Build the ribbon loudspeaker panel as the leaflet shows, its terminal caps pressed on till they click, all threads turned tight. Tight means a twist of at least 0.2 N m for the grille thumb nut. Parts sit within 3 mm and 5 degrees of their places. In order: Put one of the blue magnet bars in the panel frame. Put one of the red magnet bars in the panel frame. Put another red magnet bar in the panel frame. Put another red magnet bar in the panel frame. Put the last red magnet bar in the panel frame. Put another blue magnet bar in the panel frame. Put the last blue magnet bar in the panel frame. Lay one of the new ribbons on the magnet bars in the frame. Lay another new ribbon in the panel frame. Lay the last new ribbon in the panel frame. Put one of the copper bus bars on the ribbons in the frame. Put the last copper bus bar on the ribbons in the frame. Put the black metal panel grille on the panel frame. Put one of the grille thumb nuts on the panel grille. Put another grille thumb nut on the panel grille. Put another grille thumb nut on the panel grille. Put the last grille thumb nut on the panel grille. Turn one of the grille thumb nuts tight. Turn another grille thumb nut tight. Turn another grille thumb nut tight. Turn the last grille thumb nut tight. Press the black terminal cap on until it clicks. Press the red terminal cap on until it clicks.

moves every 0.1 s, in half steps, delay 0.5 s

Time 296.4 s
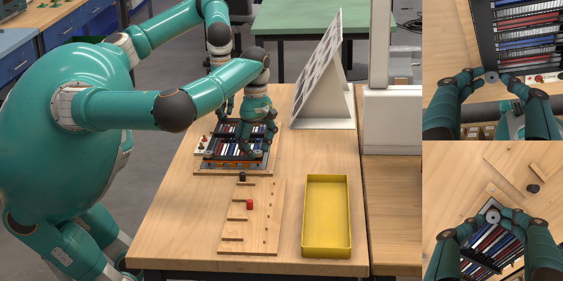C523 R521681663500600500423500437028t500477645i512522647m488522647e474630605 L499680734500600500475500403028t500523645i512478647m488478646e491616808

R500500500502384500500 L500498500500386500500
R500502500502384500500 L500500500500384500500
R500498500500382500500e500502500 L500500500500384500500e493480493
R500500500500384500500 L500500500500386500500
R500500500500384500500 L500500500500386500500
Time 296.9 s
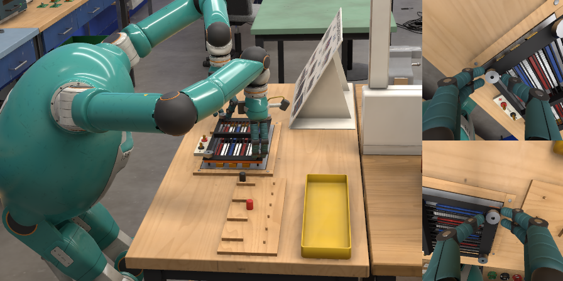C523 R521680663500600500520500402028t500477645i512522647m488522647e474632606 L499680734501600500573500432028t500523645i512478647m488478646e489611807

R500500500500384500500 L500500500500386500500e493480493
R500500500500384500500 L500500500502386500500
R500500500500384498500 L500500500502386500500
R500500500500392500500 L500500500500394500500e491480494
R500500500500432500500 L500498500500434498500
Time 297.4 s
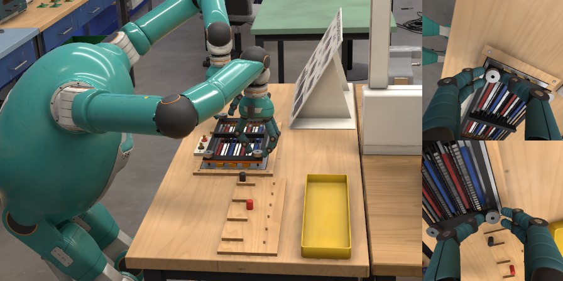C523 R521680663500600500596500472028t500477645i512522647m488522647e474633606 L499680734500600500595500532028t500523645i512478647m488478646e487606806

R500500500500474500500 L500500500500476500500
L500500500500496500500
hold
L500500500
Rt500504500i500496500m500495500 Lt500497500i500504500m500503500
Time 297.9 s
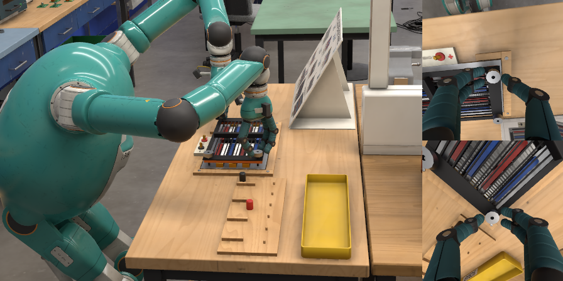C523 R521680663500600500574500567028t500477645i512522647m488522647e475636606 L500680733500600500525500597028t500523645i512478647m488478646e485601805

R500502500500504500500t500505500i500495500m500494500 L498502502500504500500t500496500i500505500m500504500
R500504500500506500500t500505500i500495500m500494500 L498504502500506500500t500496500i500505500m500504500
R500504500500506500500t500499500i500495500m500494500 L500504500500506500500t500501500i500505500m500504500
R500502500500508500500t500499500i500495500m500494500 L500502500500508500500i500505500m500504500
R500502500500510500500i500495500m500494500e498492498 L500500500500510500500i500505500m500504500
R500500500500520500500t500504499i500498500m500497499 L500500500500518500500i500500499m500504500
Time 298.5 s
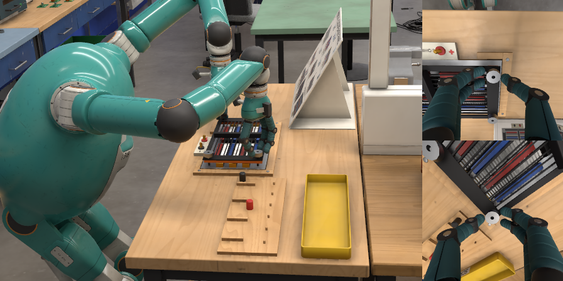C523 R521680663500600500571500570025t500478645i512521647m488520647e475636606 L499680734500600500521500598026t500522645i512480647m488479646e485600804

R500500500500554500500t500512496i500494497m500493496 L500500500500552500500i500500499m500504500
R500502500500590500500t500518493i500489495m500487494 L500500500500588502500t500497499i500505498m500502499
R500500500500606500500t500519492i500487494m500485493 L500500502500606502500t500490497i500510497m500506497
R500500500500610500500 L500502502500608500500t500484494i500514495m500510495e505516505
R500500500500612500500 L500500502500608500500t500484494i500514495m500512495
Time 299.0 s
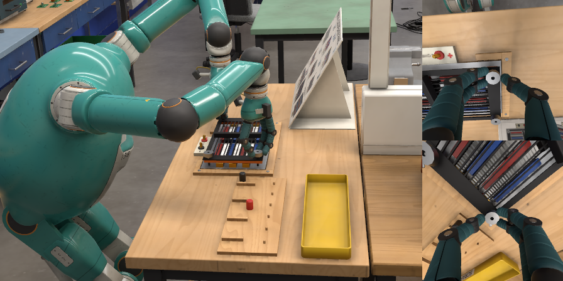C523 R521681663500600500577500564019t500478646i512515647m488514648e475635606 L499680734500600500529500596021t500523645i512485647m488485646e485601805

R500498500500612500500e498492498 L500500500500610500500i500514494
R500498502500610500500 L500500500500608500500t500485494
R500500502500610500500 L500500500498608500500
R500500502500610500500e498490498 L500500500500610502500i500514495e505514505
R500500502500610500500 L500500500500608500500
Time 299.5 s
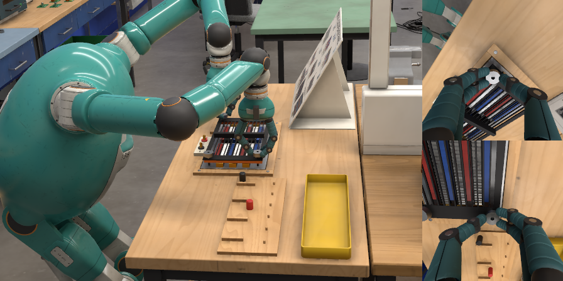C523 R521681663500600500599500483015t500481645i512514646m488513646e475635606 L499680734500600500591500542015t500519644i512487646m488487645e487605806

R500498502500612500500 L500500500500608500500t500490497i500510497m500507498
R500500502500610500500 L502500500498608502500t500488496i500512496m500509497e505514503
R500500502500610500500 L502500498500610502500t500486495i500513495m500510496
R500498502500612500500 L500500498500610500500t500485494i500515494m500512495
R500500502500610500500 L500500498498608500500e505516503
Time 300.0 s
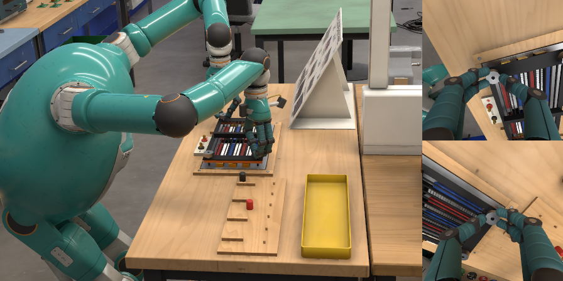C523 R521681663500600500536500407015t500481645i512514646m488513646e474633605 L499680734500600500583500445015t500519644i512487646m488488645e489610807

R500500502500610500500 L500500500498608500500
R500498502500610500500 L500500498498610500500e503512504
R500500502500612500500 L500500498500610502500
R500500502500610500500e500488500 L500500498500608502500
R500500502500610500500 L500500498500608502500
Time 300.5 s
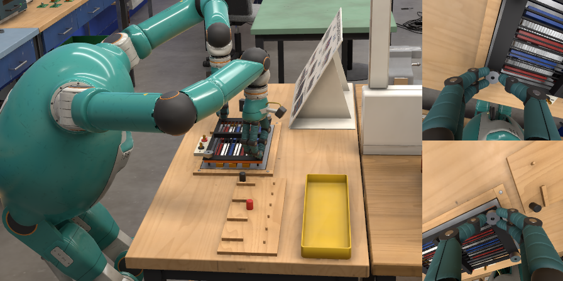C523 R521681663500600500439499421015t500482645i512514646m488513646e474631605 L499680734500600500498500400015t500519644i512487647m488487646e490614808

R500500502500610500500 L500502498498608500500
R500500502500610500500 L498500498498608502500e503514504
R500500502500612500500e496488499 L498500498500610502500
R500498502500610500500 L498500498500610502500
R500498502500610500500 L498500498500610502500
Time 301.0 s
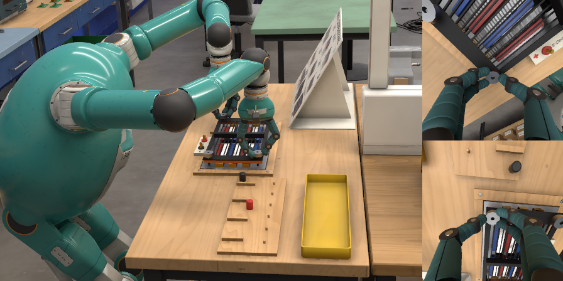C523 R521681663500600500401500512015t500482645i512514646m488513646e474629605 L499680734500600500414500449015t500519644i512487646m488487646e491618808

R500500502500610500500 L498502498500608502500e504510499
R500500502500610500500 L498500498500608500500
R500500502500604500500 L498500500500602502500
R500500502500566500500 L498502500500564502500
hold
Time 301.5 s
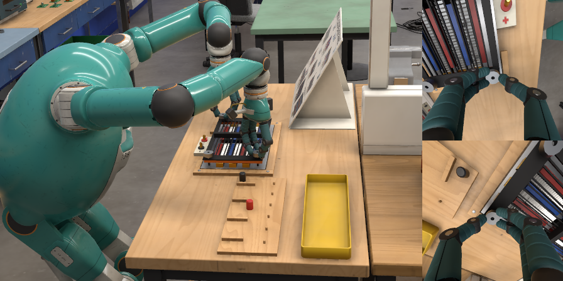C523 R521681663500600500459500591015t500481645i512514646m488513646e473627605 L500680734500600500411500547015t500519645i512487646m488487646e493622809

L498500500500504500500t500487495i500514494m500510496
Lt500485494i500515493m500511495
hold
Rt500513495i500491497m500489496 Lt500489496i500511496m500509497
R500498500500496500500t500504499i500497499m500496499 L498500500500496500500t500496499i500504499m500503499
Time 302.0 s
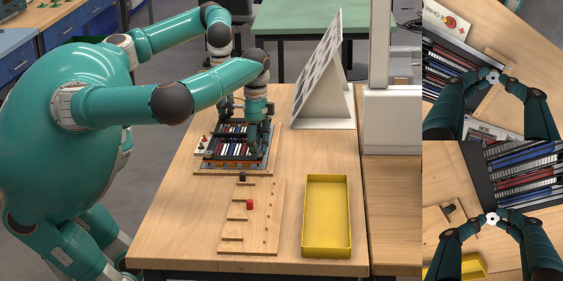C523 R521681663500600500538500593015t500481645i512514646m488513646e473625606 L500680734500600500470500595015t500519645i512488646m488488646e493625809

R500498500500488500500t500499500i500501500m500501500 L498500500500490500500t500501500i500499500m500499500
R500498500500474500500t500498500i500502500m500502500 L498500500500474500500t500502500i500498500m500498500
R500498500500456500500t500497500i500503500m500503500 L498500500500456500500t500503500i500497500m500497500
R500498500500426500500t500497500i500503500m500504500 L500498500500426500500t500503500i500496500m500497500e496486501
R500500500500398500500e500500500 L500498502500400500500
R500500500500386500500t500501500 L500498502500388500500t500499500i500497500
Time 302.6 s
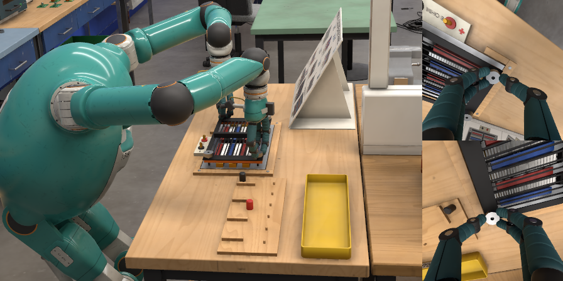C523 R521681663500600500536500593017t500480645i512514646m488513647e473625606 L500680734500600500469500595016t500520645i512487646m488487646e493625809

R500498500500384500500t500501500i500503500m500504500 L500498500500386500500t500498500i500499500
R500500500500384500500i500503500m500504500 L500500500502386500500e495480497
R500498500500382500500i500503500 L500500500502384498500i500497500m500497500
R500500500500382500500t500499500 L500498500500384498500t500501500i500496500m500496500
R500500500500382498500e500504500 L500498500500384498500
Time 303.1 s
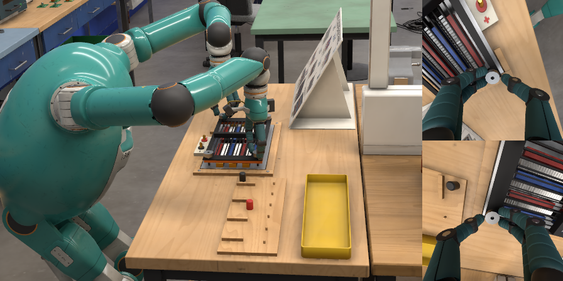C523 R521681663500600500472500596025t500476645i512518646m488518647e473626606 L499680734500600500418500558024t500524645i512483646m488482646e493623809

R500500500500384498500 L500500500500386500500
R500500500500384500500 L500500500500386500500m500499500e494482499
R500500500500382500500 L502500500500384498500
R500500500500384500500 L500500500500386498500
R500500500500384500500e500502500 L500500500500386500500e495482495
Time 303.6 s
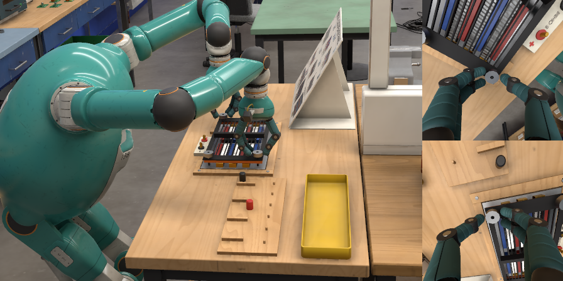C523 R521681663500600500402500519028t500477645i512522646m488522647e474629606 L499680734500600500410500456026t500522645i512479647m488480646e492619809

R500500500500384500500 L500500500500386500500
R500500500500382500500 L500498500500384500500
R500502500500382500500 L500500500500386500500e493480495
R500500500500382500500 L500500500502386500500
R500500500500382500500 L500500498502384500500
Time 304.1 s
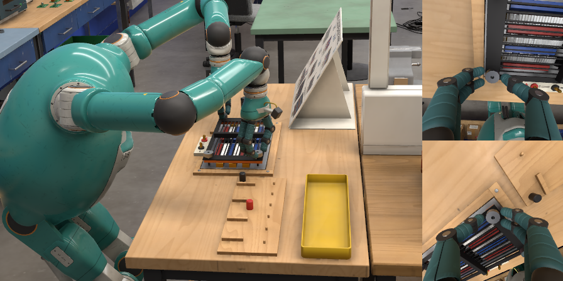C523 R521681663500600500437500422028t500477645i512522646m488522647e474631605 L499680734500600500495500400028t500523645i512478647m488478646e490615808

R500500500500384500500e500500500 L500500500500386498500
R500500500500384500500 L500500500500386498500
R500498500502382500500 L500500500500384500500
R500502500500382500500 L500500500500384500500e491480496
R502500500500384500500 L500500500500386500500
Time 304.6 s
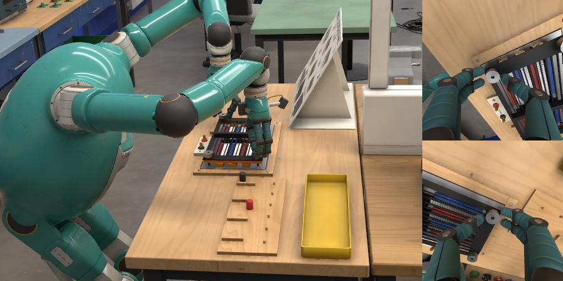C523 R521681663500600500540500408028t500477645i512522646m488522647e474633605 L499680734500600500585500448028t500523645i512478647m488478646e489610807

R500500500500384500500 L498500500500386500500
R500498500500382500500e500500500 L500500500502384500500e491476494
R498500500500390500500 L500500500502392500500
R500500500500432500500 L500498500500434500500
R500502500500476500500 L500500500500476500500
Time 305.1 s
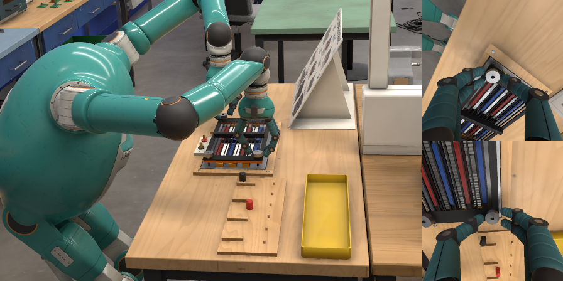C523 R521681663500600500600500494028t500477645i512522646m488522647e474634605 L499680734500600500586500550028t500523645i512478647m488478646e487605806

hold
R500500500
Rt500504500i500496500m500496500 L500500500500502500500t500497500i500504500m500504500
R500502500500502500500t500505500m500495500 L502502500500504500500t500496500i500505500
R500504500500506500500i500496500m500495500 L502504500500506500500i500505500m500504500
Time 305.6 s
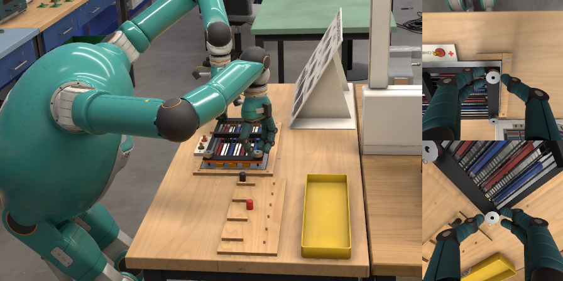C523 R521681663500600500571500570028t500477645i512522646m488522647e475635606 L499680734500600500521500598028t500523645i512478647m488478646e485601805

R500504500500508500500t500499500i500496500m500495500 L502502500500508500500t500501500i500505500m500505500
R500502500500508500500t500499500i500496500m500495500 L500502500500508500500i500505500
R500500500500510500500i500496500m500495500 L500500500500510500500i500505500m500505500
R500500500500518500500i500496501m500500499 L500500500500518500500i500500499m500505500
R500500500500554500500i500496500m500500499 L500500502500552500500i500499499m500505500
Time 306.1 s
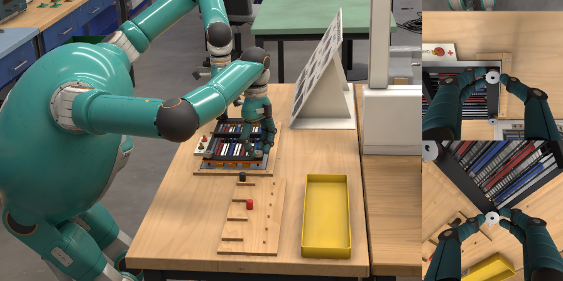C523 R521681663500600500572500570022t500479646i512519646m488518647e475636606 L499680734500600500522500598022t500521645i512482647m488481646e485601804

R500500500500590500500t500503499i500499499m500496499 L500500502500588500500t500495499i500505498m500503499e506514507
R500500500500606500500t500509497i500495497m500491498 L500502502498606500500t500491497i500509497m500505497
R500500500500610500500t500516494i500491495m500486495 L498502500500610502500t500488496i500512497m500508496
R500500500500612500500t500518493i500487495m500485494e498490498 L498500502500610500500t500488496i500513496m500510496e505514503
R500500500500610500500i500488495m500485494 L500500502500608500500t500486495i500514495m500511495
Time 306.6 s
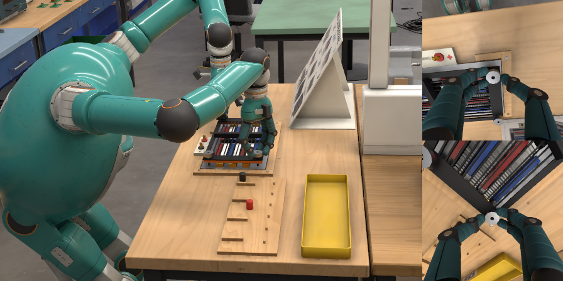C523 R521681663500600500581500558019t500478646i512514647m488516647e475636606 L500680734500600500536500593020t500522645i512484647m488487647e486602804

R498498500500612500500t500515494i500490496m500486495 L500500502500608500500t500488495i500512495m500509496
R500500500500612500500t500516493i500488495m500485494 L500500502500608500500t500487495i500513495m500511496
R498500500500610502500 L500500502500610500500t500485494i500515494m500512495e505516505
R498500500500610500500 L502500502500610500500
R498500500500612500500e498488498 L502500502500610500500e504512501
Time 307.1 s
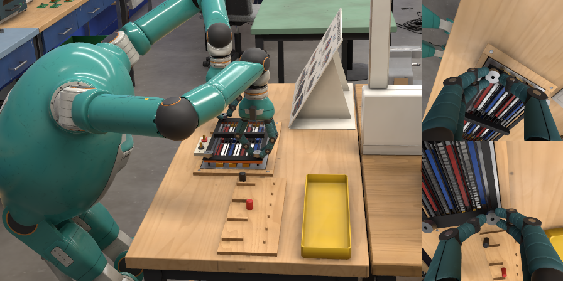C523 R521681663500600500593500464015t500481645i512512646m488513646e474634605 L499680733500600500598500522015t500519645i512486646m488488646e487606806

R498500502500610500500 L502500502500608500500
R498500502500610500500 L502500502500608500500
R498500502500610502500 L502500500500608500500
R498500502502610502500 L504500499498608500500e504512499
R498500502500610500500 L504500499498608502500
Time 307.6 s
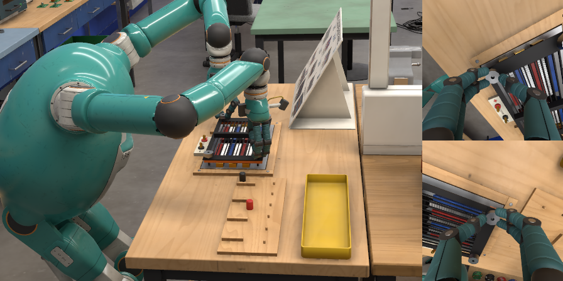C523 R521682663500600500517500401014t500482645i512512646m488514647e474633605 L499680734500600500570500429015t500519644i512486646m488488646e489611807

R499500504500610500500 L502500500500608500500
R501500504500610500500e498488502 L502500498500610500500e506514499
R501498504500610500500 L502500498498610500500
R501500504500612500500 L502500498498608502500
R501500504500612500500 L502500498498608502500e504512499
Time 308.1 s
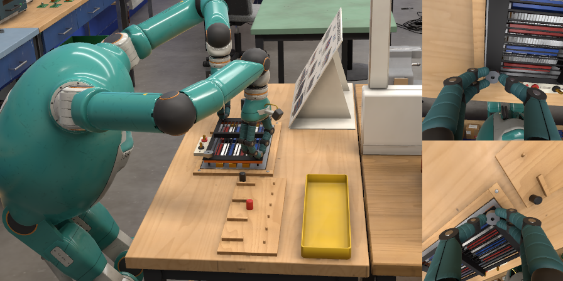C523 R521682663500600500424500435014t500482645i512512646m488514647e474631605 L499680734500600500477500403014t500519644i512486646m488488646e490615808

R501498504500610500500 L501500496500608500500
R500500502500610500500 L501500496500610500500
R500500502502610500500 L499500496498610502500e504514501
R502500502500610500500i500489496m500484493e498486502 L500500498498608502500
R502500502500610500500 L500500498500608502500
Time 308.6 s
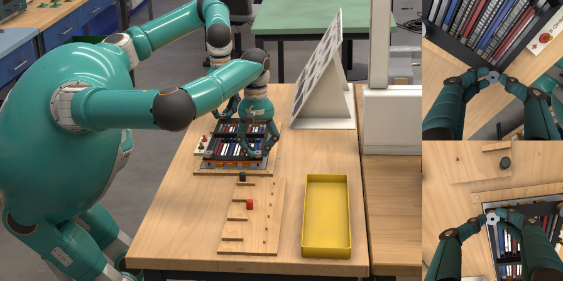C523 R521682663500600499405500532014t500482645i512512646m488513646e473629605 L499680734500600500405500468014t500519644i512486646m488488646e492619809

R502500502500610500500 L500500498500608500500
R502500502500604500500 L498500498500602500500t500488495i500513495m500509497
R502500502500566500500 L498500498500566502500t500486494i500514494m500510496
R500500500500524500500 L498500498500524502500t500485494i500515494
hold
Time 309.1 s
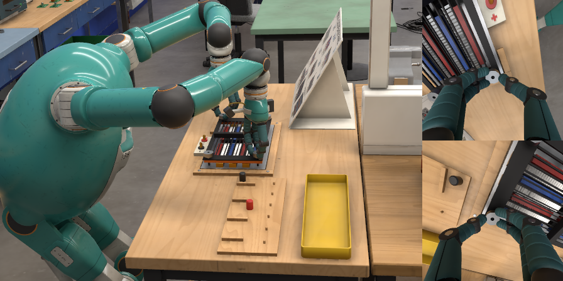C523 R521682663499600500478500598014t500481645i512512646m488513646e473627605 L500680734500600500423500563015t500519645i512486646m488488646e492622809

Rt500514495i500492497m500487495
Rt500509497i500495498m500491497 Lt500489496i500511496m500508497
R500500500500496500500t500503499i500498499m500497499 L498500498500496500500t500496499i500504499m500503499
R500500500500490500500t500499500i500501500m500501500 L498500498500488500500t500501500i500499500m500499500
R500498500500474500500t500498500i500502500m500502500 L498500500500474500500t500502500i500498500m500498500e496490503
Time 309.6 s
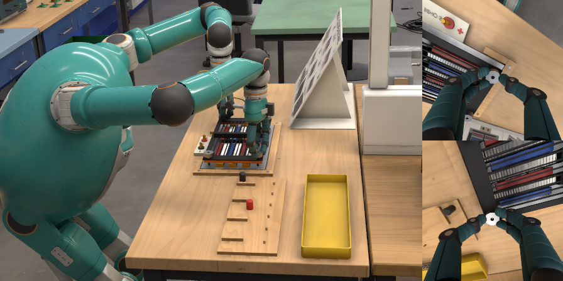C523 R521682663500600500538500593014t500481645i512512646m488513646e473626606 L500681734500600500472500596015t500519645i512486646m488488646e494626809

R500498500500456500500t500497500i500503500m500503500 L498500500500456500500t500503500i500497500m500497500
R500498500500426498500t500497500i500503500m500504500e500500500 L500498500500426500500t500503500i500496500m500496500
R500498500500398498500 L500496500500398500500t500502500
R500498500500386500500t500501500i500505500m500505500 L500498500500386498500t500499500i500497500m500497500
R500500500500382500500i500505500 L500500500500386498500i500496500m500495500e494480499
R500498500500382500500t500501500 L500498500500386500500t500499500
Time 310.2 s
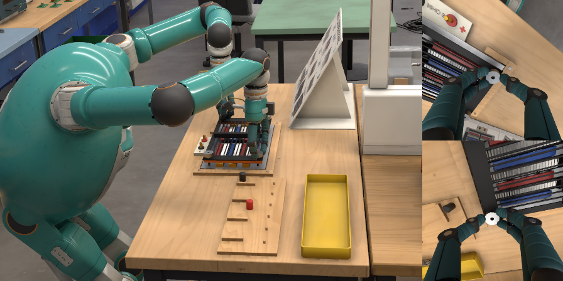C523 R521681663500600500529500596018t500479645i512514646m488515647e473626606 L500680734500600500463500593018t500521645i512485646m488487646e493625809

R500500500500384500500i500503500e500502500 L500498500500384500500
R500500500500384500500m500501500 L500500500500384500500t500501500m500498500
R500500500500382498500 L500500500500384498500
R500502500500382500500t500499500 L500500500500386500500e494484501
R500500500500382500500 L500500500500386500500
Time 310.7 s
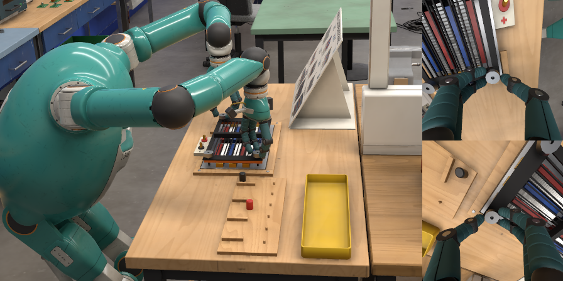C523 R521681663500600500443500582026t500477645i512519646m488520647e473628605 L499680734500600500405500530025t500522645i512480646m488481647e492621809

R500500500500384500500 L500500500502384500500
R500500500502384500500e500502500 L500500500502384500500e495482497
R500500500502382500500 L500500500500384498500
R500498500500382498500 L500500500500386498500
R500500500500384498500 L500500500500386500500e493482497
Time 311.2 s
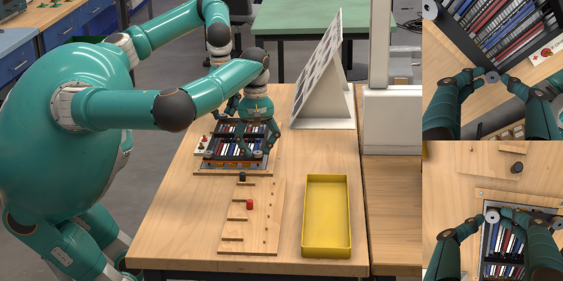C523 R521681663500600500401500487028t500477645i512522646m488522647e474630605 L499680734500600500428500430028t500523645i512478646m488478647e491617809

R500500500500384500500 L500500500500384500500
R500500500500384500500 L500500500502386500500
R500500502500382500500e500502502 L500500500502386500500e493478495
R500502500500382500500 L500500500500386498500
R500500500500384500500 L500500500500384498500
